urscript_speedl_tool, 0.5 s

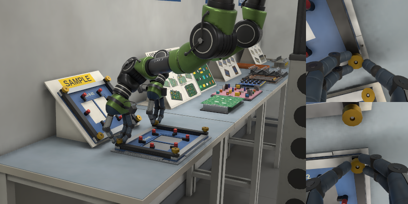R 18 429 1583, 0 100 0, 45 0 89, 14, tips 0 -18 144, 12 11 146, -12 16 146. L -107 430 1335, 0 100 -1, -77 0 -63, 15, tips 0 17 144, 12 -17 147, -12 -12 146. Base. Camera 468, 1 22 98, 100 -3 0

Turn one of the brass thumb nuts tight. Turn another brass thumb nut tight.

speedl(in_tool([-0.006, -0.002, -0.006, 0.00, 0.00, -0.77]), a=5) # right
rq_move(206) # right
set_thumb([0.000, -0.037, 0.011]) # right
set_index([0.000, 0.026, 0.007]) # right
set_middle([0.000, 0.035, 0.011]) # right
speedl(in_tool([0.007, 0.000, -0.006, 0.00, 0.00, -0.78]), a=5) # left
rq_move(205) # left
set_thumb([0.000, 0.036, 0.009]) # left
set_index([0.000, -0.039, 0.011]) # left
set_middle([0.000, -0.026, 0.007]) # left
set_base([0.000, 0.000, 0.000])
